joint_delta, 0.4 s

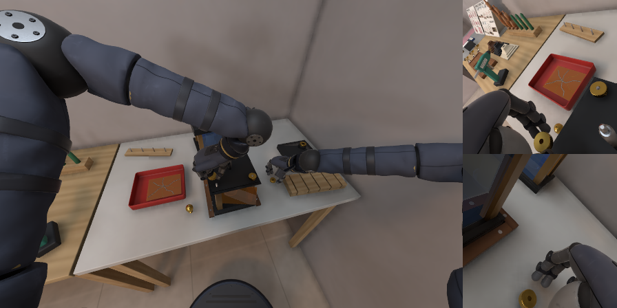R joints 97 48 -126 106 49 -31 57, 548 -186 38, 0 1 -100, 89 45 0, 37, tips 15 21 124, 24 73 125, 6 73 125, -9 40 66, -21 39 60. L joints 120 6 -114 106 108 -101 168, 422 57 215, 0 0 -100, -19 -98 0, 18, tips 14 -30 124, 23 -63 125, 6 -64 125, -10 -43 56, -22 -42 51. Torso joints 696. Base. Head 0 45. Camera 132 0 591, 71 0 -70, 0 -100 0

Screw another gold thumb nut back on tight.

R501497500499503499500499t500500500m501500500r500500500l501500500 L622388340412747615540486t502489497i499507498m500504499r500500500l500500501 T499 B500500500 E500500
